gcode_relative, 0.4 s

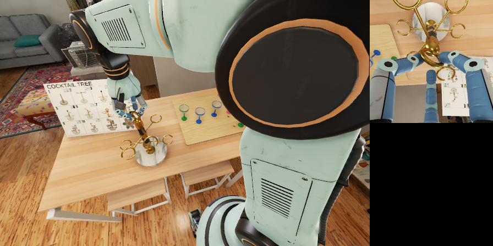R 407 275 1201, 1 1 -100, 56 82 2, 28, tips 0 -21 146, 21 10 147, -18 10 146. Base. Head -16 52. Camera 42 189 1550, 59 -17 -79, -27 -96 0

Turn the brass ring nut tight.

G91 G1 X-3.9 Y-7.0 Z0.3 A0.0 B0.4 C-42.6 S25.9
M100 (index) -1.1 -0.1 0.0
